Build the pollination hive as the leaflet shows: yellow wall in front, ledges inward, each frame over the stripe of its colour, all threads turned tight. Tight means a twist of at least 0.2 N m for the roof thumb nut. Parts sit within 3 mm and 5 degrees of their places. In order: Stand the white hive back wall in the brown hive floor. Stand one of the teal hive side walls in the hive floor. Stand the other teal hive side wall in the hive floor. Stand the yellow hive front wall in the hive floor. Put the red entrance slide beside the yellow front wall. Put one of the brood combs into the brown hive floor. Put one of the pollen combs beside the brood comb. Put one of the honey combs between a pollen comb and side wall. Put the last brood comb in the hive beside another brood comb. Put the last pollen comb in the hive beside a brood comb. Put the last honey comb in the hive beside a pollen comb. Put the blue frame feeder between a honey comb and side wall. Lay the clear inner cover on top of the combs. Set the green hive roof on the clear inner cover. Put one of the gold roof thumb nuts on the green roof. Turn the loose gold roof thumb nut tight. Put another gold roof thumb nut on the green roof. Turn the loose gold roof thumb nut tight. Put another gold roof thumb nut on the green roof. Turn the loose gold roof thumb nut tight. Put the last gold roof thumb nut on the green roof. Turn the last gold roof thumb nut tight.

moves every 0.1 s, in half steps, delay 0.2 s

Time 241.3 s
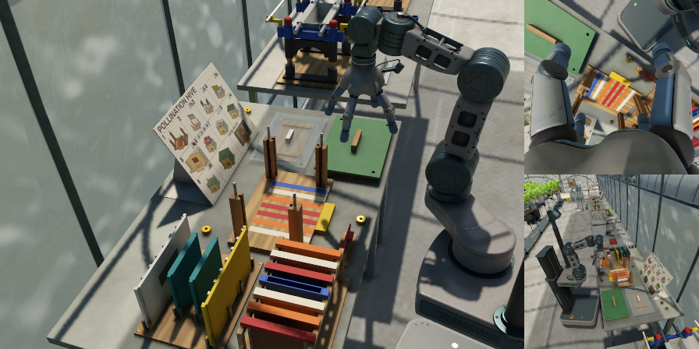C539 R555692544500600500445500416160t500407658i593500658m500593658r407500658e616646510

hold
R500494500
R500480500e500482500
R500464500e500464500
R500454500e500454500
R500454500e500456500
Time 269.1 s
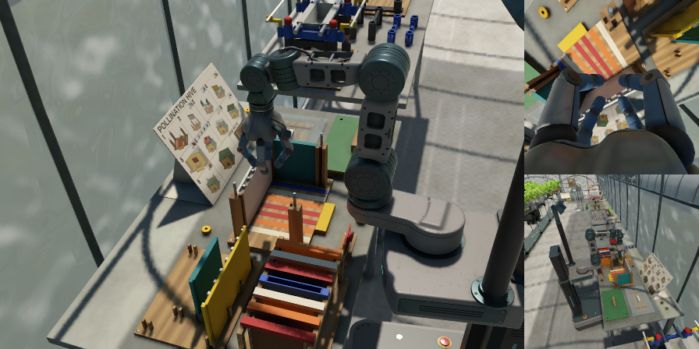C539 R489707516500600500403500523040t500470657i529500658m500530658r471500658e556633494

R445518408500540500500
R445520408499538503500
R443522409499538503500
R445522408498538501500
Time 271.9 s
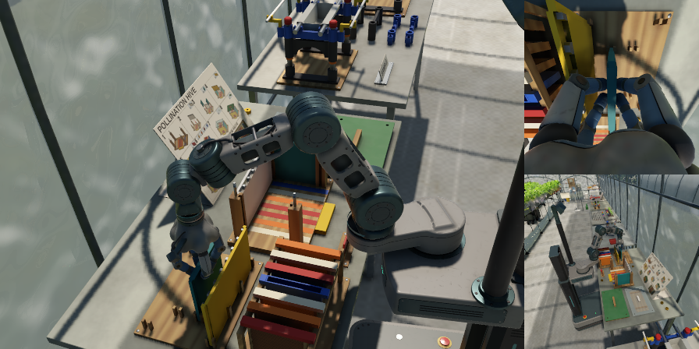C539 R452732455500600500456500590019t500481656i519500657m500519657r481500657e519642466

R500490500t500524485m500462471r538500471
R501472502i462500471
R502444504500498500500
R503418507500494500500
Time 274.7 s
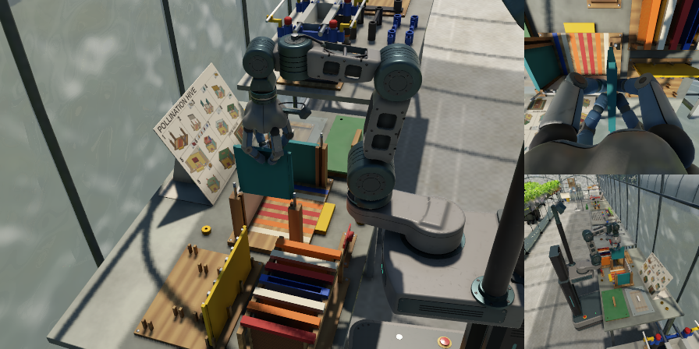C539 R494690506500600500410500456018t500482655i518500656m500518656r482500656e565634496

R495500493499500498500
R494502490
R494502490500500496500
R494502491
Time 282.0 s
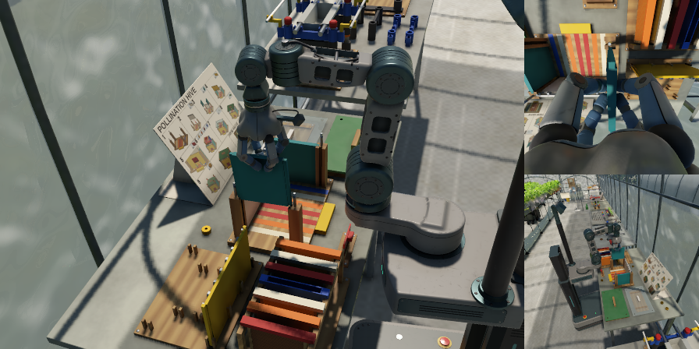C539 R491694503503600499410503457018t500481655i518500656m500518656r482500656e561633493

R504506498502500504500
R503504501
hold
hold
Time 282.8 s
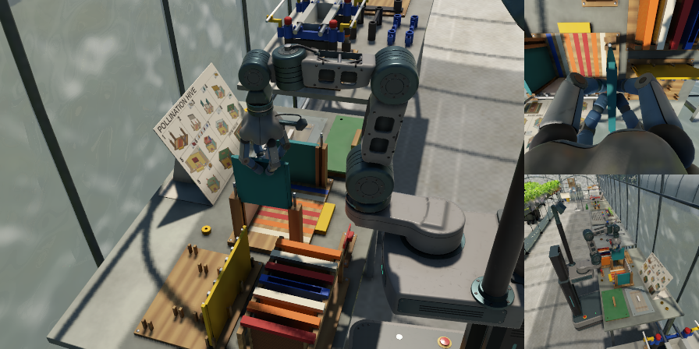C539 R493697503501600500410501457018t500481655i518500656m500518656r482500656e563634493

R505580502499500503500i462499471m500460467r539499468
R503594503
R501596502
R501584502
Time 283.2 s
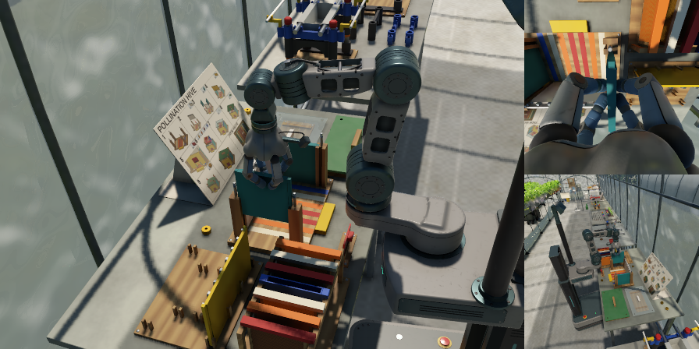C539 R493713503500600500410500457018t500481656i518500656m500518656r482500656e563634493

R503570501t500516492i470499480m500468478r532499478
R503550501t500506498i489500495m500488494r512500494
R503532501t500499500i501500500m500501500r499500500
R502514499t500497500i503500500m500503500r497500500
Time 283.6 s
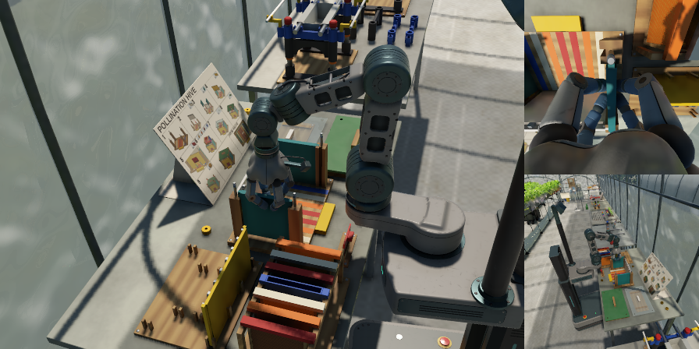C539 R493729504500600500410500457019t500481656i518500656m500519656r481500656e558633494

Rt500495500i505500500m500504500r495500500
R500500500t500492500i509500500m500509500r492500500
Rt500491501i510500500m500510500r491500500
Rt500495501i506500501m500507501
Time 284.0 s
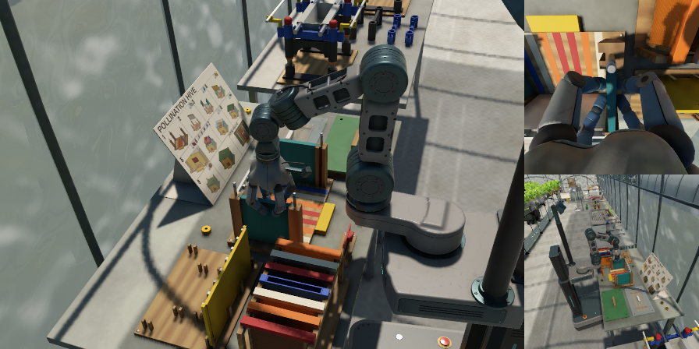C539 R494731503500600500410500457029t500475656i524500657m500524657r476500657e558633494

Rm500502501r497500501
R500490500r500500501
R500474500m500499500
R500450500
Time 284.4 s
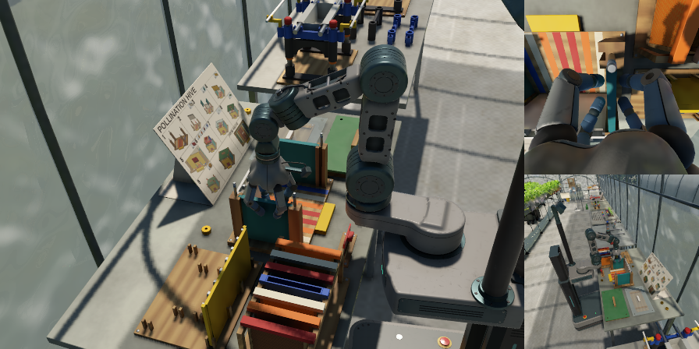C539 R494730504500600500410500457041t500470657i530500658m500530658r470500657e558633494

R500424500
R498406501
R500400500
R500414500
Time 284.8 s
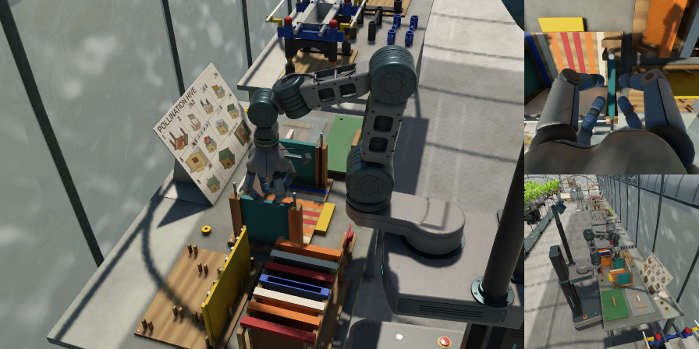C539 R494715504499600500410499457040t500470657i530500658m500529657r471500658e564634494

R500438500
R500464500
R500484500
hold
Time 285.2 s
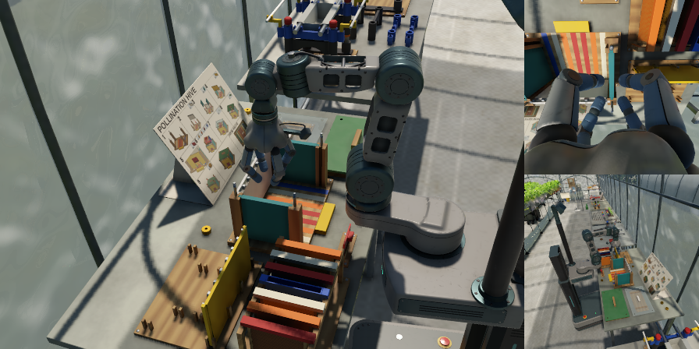C539 R494701504499600500410499457040t500470657i530500658m500529657r471500658e565634493

hold
hold
B496500502
B485500508
B469500516
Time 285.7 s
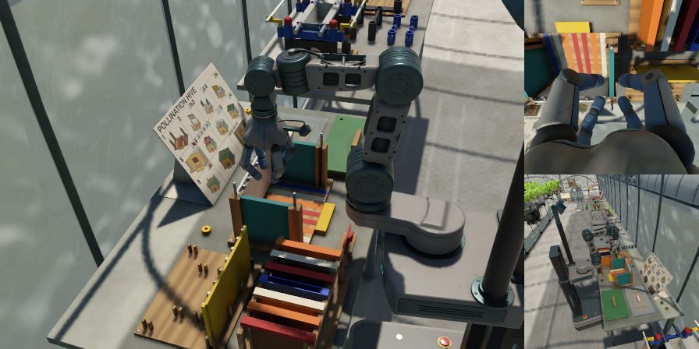C539 R494701504500600500410500457040t500470657i530500658m500529657r471500658e566634493

B456499522
R504498498 B449499525
B449499525
R500500500 B454499523
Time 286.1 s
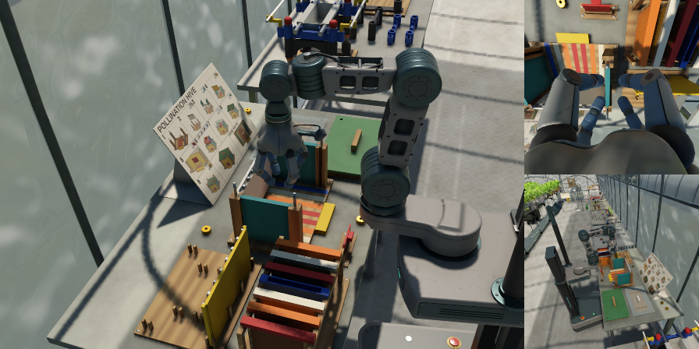C539 R507700494500600500412500452040t500470657i530500658m500529657r471500658e582634487

B463499519
B478500510
hold
hold
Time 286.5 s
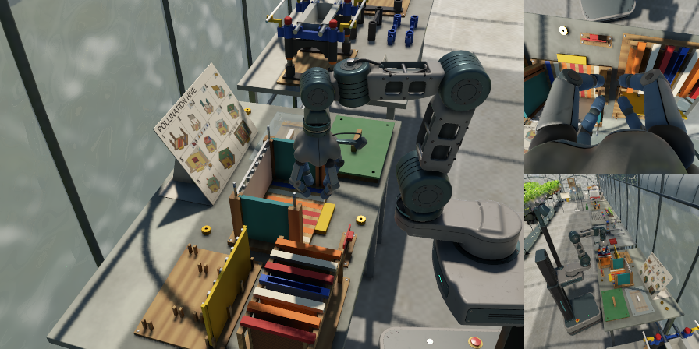C539 R525700485500600500416499446040t500470657i530500658m500529657r471500658e598634483

hold
hold
hold
hold
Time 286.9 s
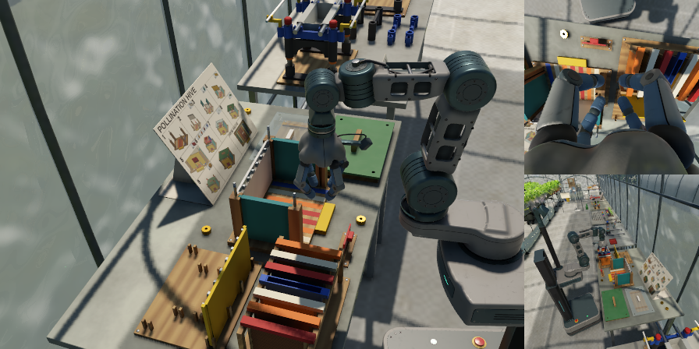C539 R525700485500600500416500446040t500470657i530500658m500529657r471500658e598634484

R486502493500502500500 B500500500
R470506484500504500500
R445512471500506500500
R428514460500508500500
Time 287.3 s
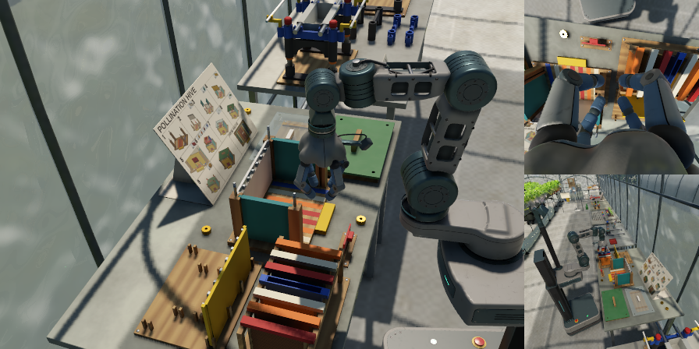C539 R524701484500600500415500447040t500470657i530500658m500529657r471500658e594633483

R417516454500508500500
R411520452501506502500
R409520453501504502500
R411520452501504502500
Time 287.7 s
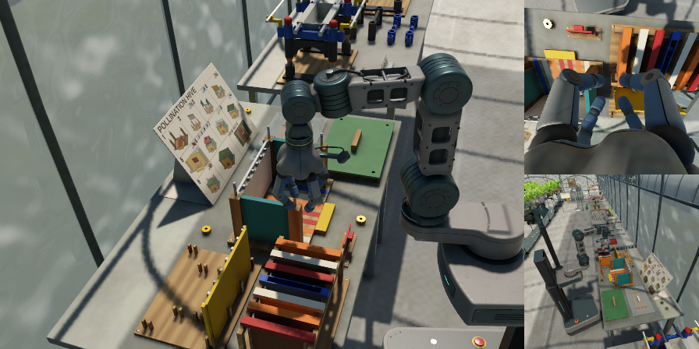C539 R508704476501600500412500452040t500470657i530500658m500529657r471500658e577634479

R411520452
R411522452499502503500
R410526455499504503500
R413532456
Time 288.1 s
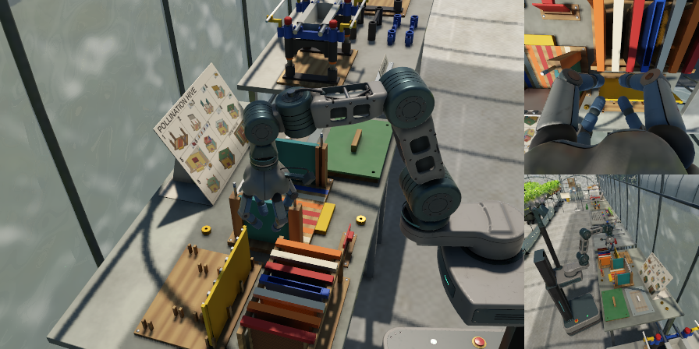C539 R489708466501600500411501454040t500470657i530500658m500529657r471500658e558639473

R420538457501502502500
R430544461
R453542474
R476534488499502503500
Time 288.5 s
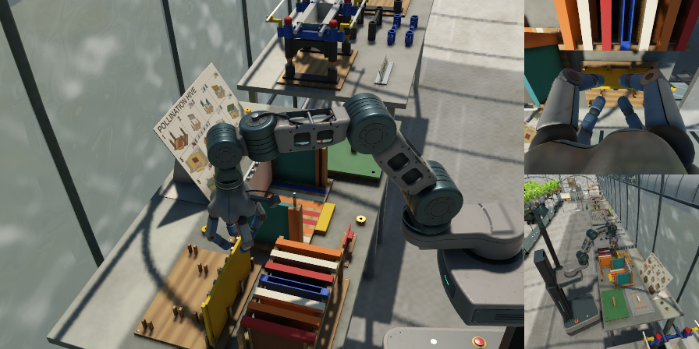C539 R471716456501600500410501456040t500470657i530500658m500529657r471500658e541651466

R490518497
R498506501
hold
hold
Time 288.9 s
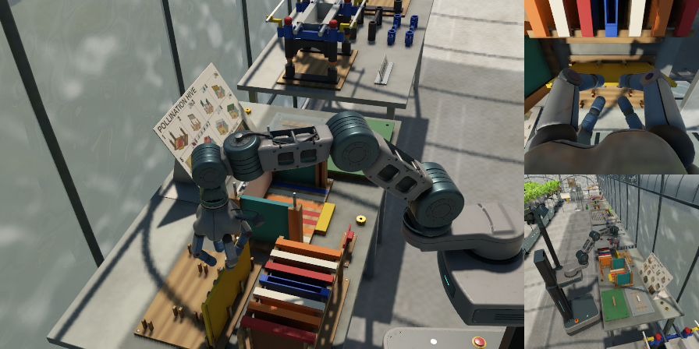C539 R466722454500600500410500457040t500470657i530500658m500529657r471500658e538654465

hold
hold
R500512500
R500526500
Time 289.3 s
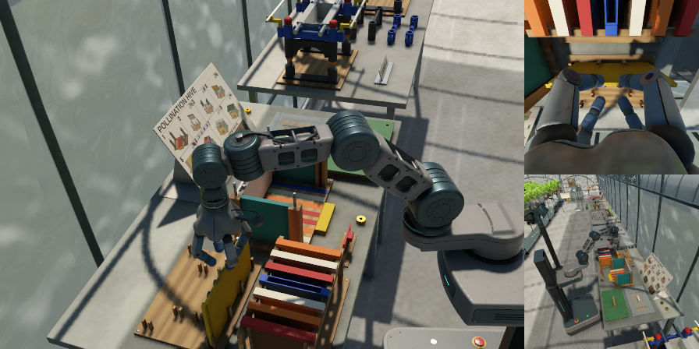C539 R466722454500600500410500456040t500470657i530500658m500529657r471500658e538654465

R500536500
R500536500t500505500i494500500m500494500r506500500
R500534500t500511500i488500500m500488500r513500500
R498530501t500511500i487500500m500488500
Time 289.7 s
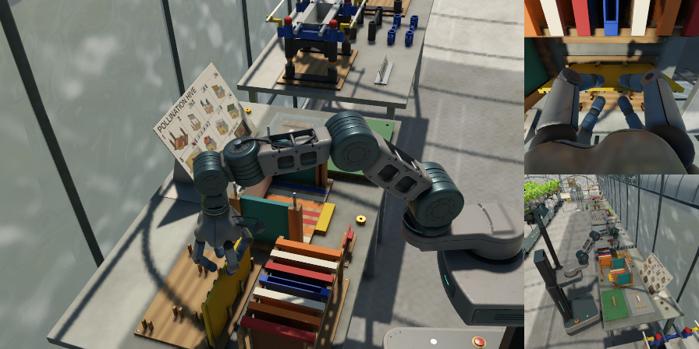C539 R466728454500600500410500456038t500471657i529500658m500528657r471500658e537654465

R500518500t500512500i487500500m500488500r513500500
R501506502t500504498i492500496m500493496r508500496
Rt500514491i476500484m500476485r525500484
Rt500524483i462500471m500462471r538500470
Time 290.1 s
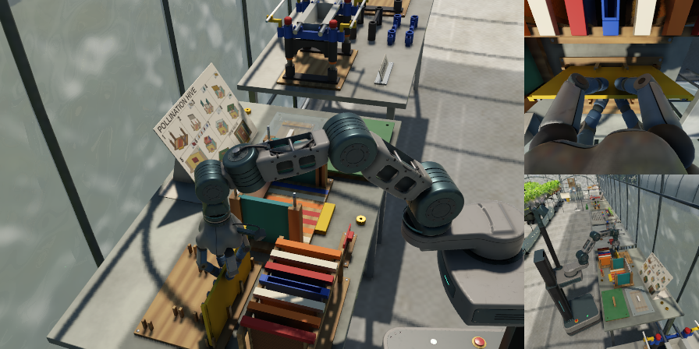C539 R466732454499600500410499456021t500480659i520500660m500520659r480500660e537655465

R500500500t500526482i460500468m500460468r541500467
R500482500i461500470m500461470r539500469
R500462500
R503442501t500524484
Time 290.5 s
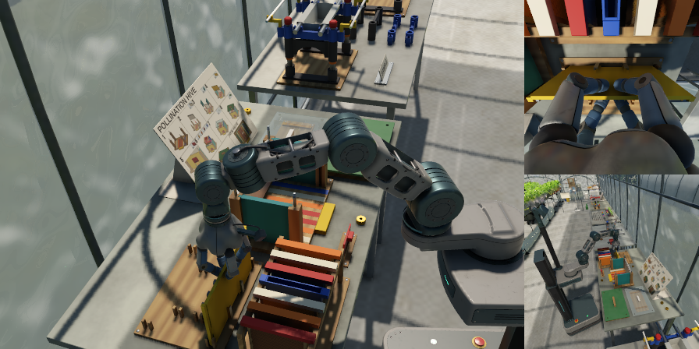C539 R466732454500600500410500456018t500481656i519500657m500518657r482500657e537655465

R505428507
R513416516500498500500
R525412529499496498500
R531408539499494498500
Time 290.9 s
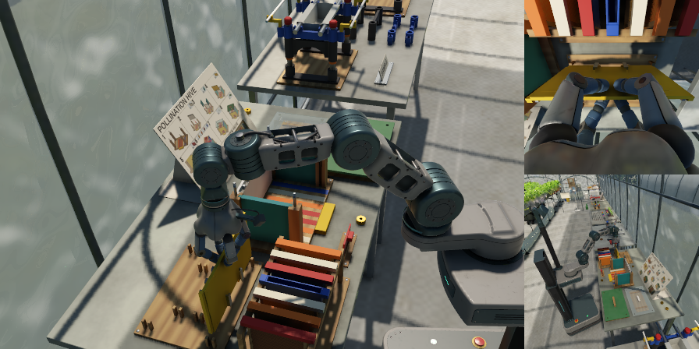C539 R467717455499600500410500456018t500481655i519500657m500518657r482500657e539652466

R534408547
R538410551500496500500
R542414554500494500500
R545420562
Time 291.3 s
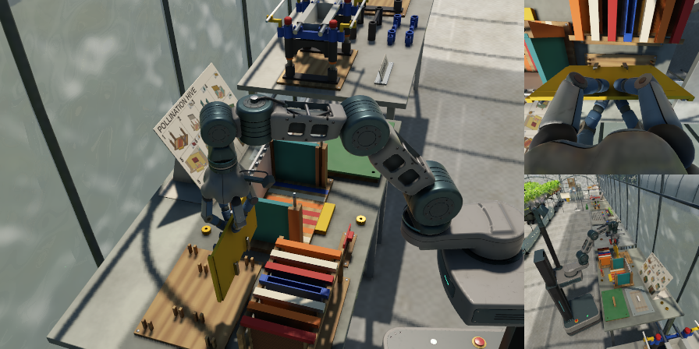C539 R475698465500600500412500453018t500481655i519500657m500518657r482500657e546646471

R547430574501496497500
R551444578
R554454584500498500500
R556462590
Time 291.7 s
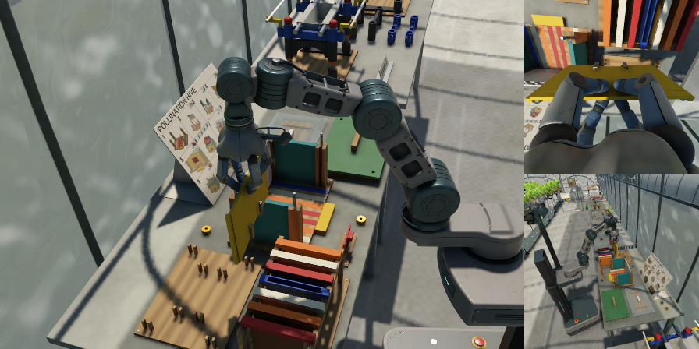C539 R484683479500600500413500450018t500481655i519500657m500518657r482500657e553642478

R557466591
R556470590501502497500t500524486i461500470
R555470588501504497500
R556470590500506500500
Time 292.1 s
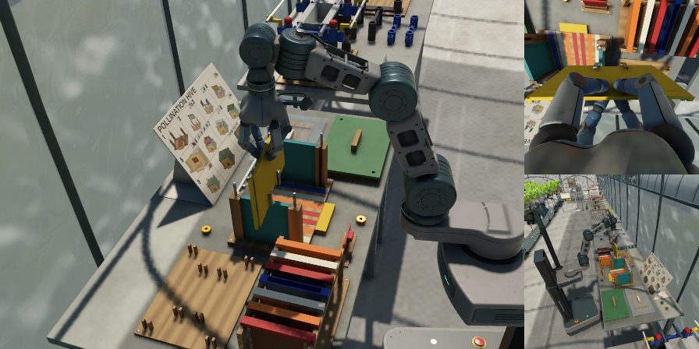C539 R496676498500600500413500450018t500481655i519500657m500518657r482500657e563637487

R557472591500506500500
R559484591
R556502590502506499500
R550526579500506500500
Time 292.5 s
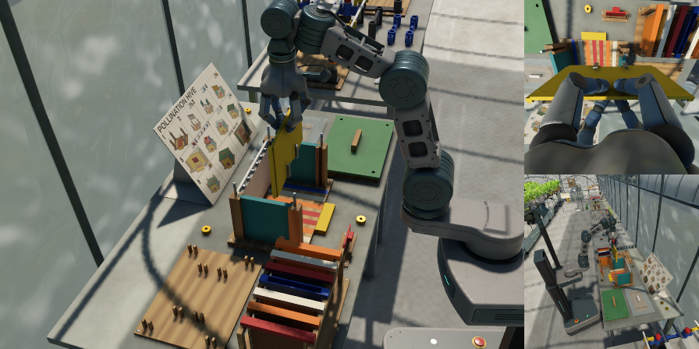C539 R508671517500600500412500453018t500481655i519500657m500518657r482500657e570636495

R542546565500504500500
R525560540
R510564515502502499500
R503556501
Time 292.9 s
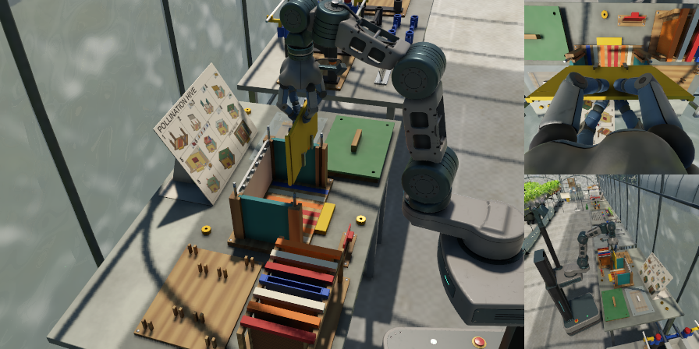C539 R517680531499600500410499456018t500481655i519500657m500518657r482500657e579634498

R499544498
R500522500
R500506500
hold
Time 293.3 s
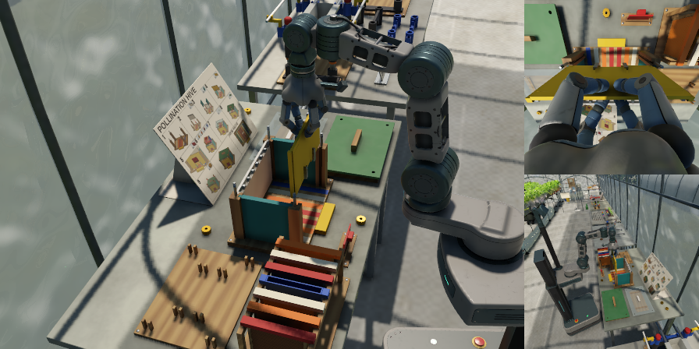C539 R517690532500600500410500456018t500481655i519500657m500518657r482500657e580634497

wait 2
R500498500499500498500
R500500500498500496500
R498500501498500494500
R496500502
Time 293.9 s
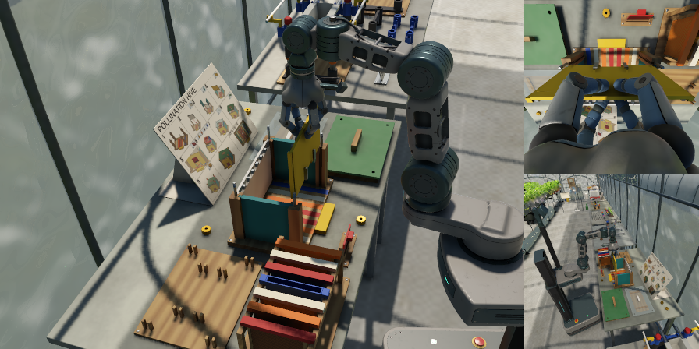C539 R517690531501600500410501456018t500481655i519500657m500518657r482500657e580634498

R498502501498500496500
R497502499497500497500
R497500499496500495500
R497500499
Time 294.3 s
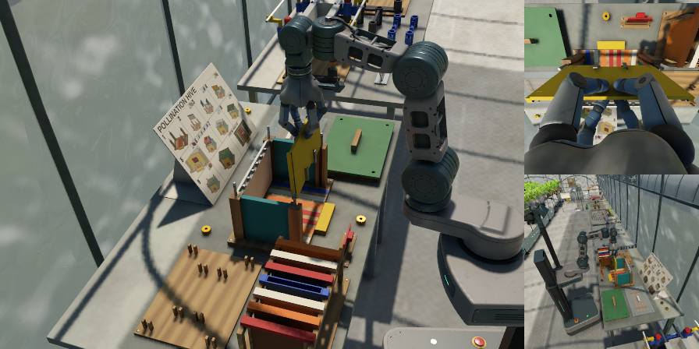C539 R517691532504600498410503456018t500481655i519500657m500518657r482500657e577635499

R498500501498500496500
R499500503498500496500t500523486i461499469m500461469
R496502502498500494500
hold
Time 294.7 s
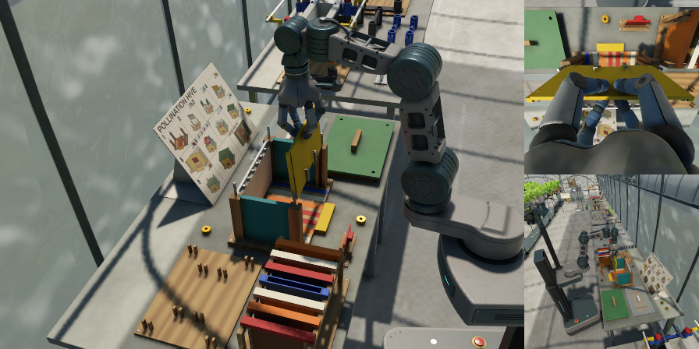C539 R516691532507600496410504456018t500481655i519500657m500518656r482500657e575635500

R497502499498500496500
R500504500497500497500
R498508501
R500508500
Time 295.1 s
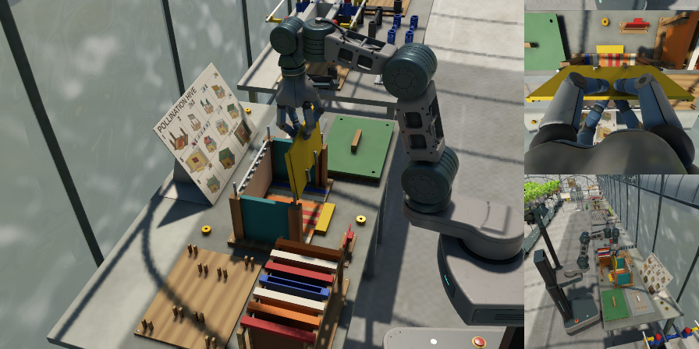C539 R516692532510599494410506456018t500481655i518500657m500518656r482500657e572636501

R502508504
R503508507
R502508506
R502508499503500501500
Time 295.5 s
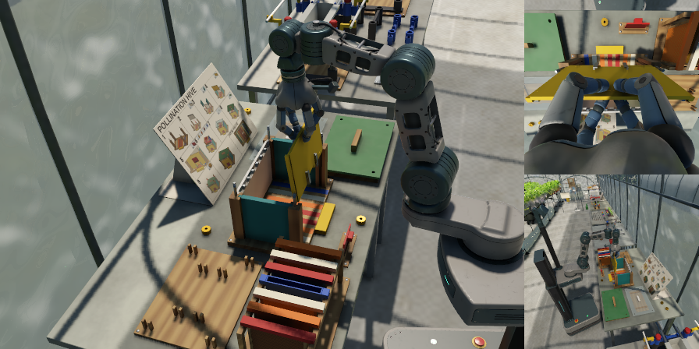C539 R516694532510599494410506456018t500481655i518500657m500518656r482500657e572636501

R503508497
R507504497502500504500
R506502498502500504500
R504502494502500504500
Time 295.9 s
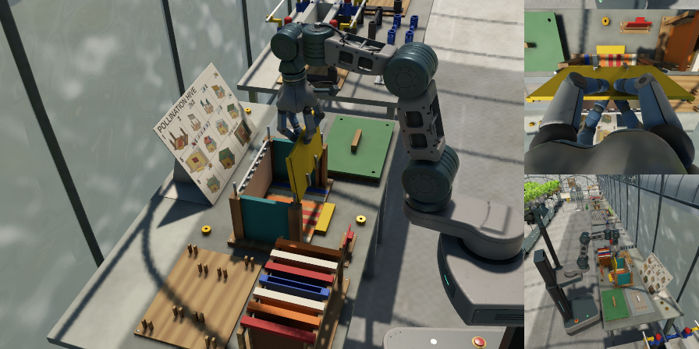C539 R517696532509600495410506456018t500481655i519500657m500518656r482500657e574635501

R505502496503500503500
R506500498504500505500e514496486
Re505498485
R500500496
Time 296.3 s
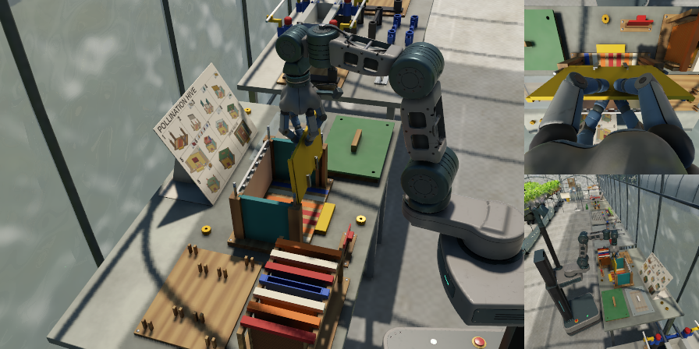C539 R518696532506600497410504456018t500481655i519500657m500518656r482500657e577635498

Rt500522487i461499469r539499469
hold
hold
R505512496502500504500e507498480
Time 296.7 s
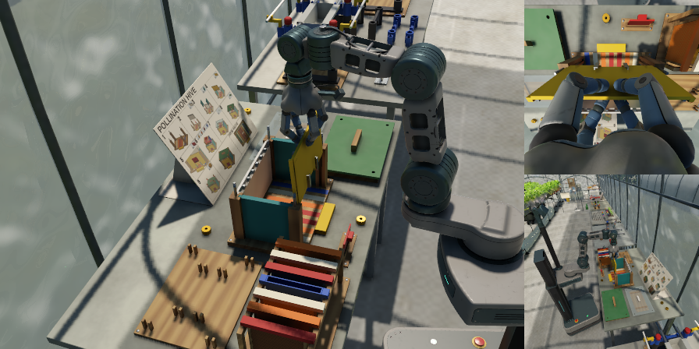C539 R518696531505600498410504456018t500481655i519500657m500518656r482500657e577634497

R510530494503500507500
R510554492504500509500
R507578497
R504592498
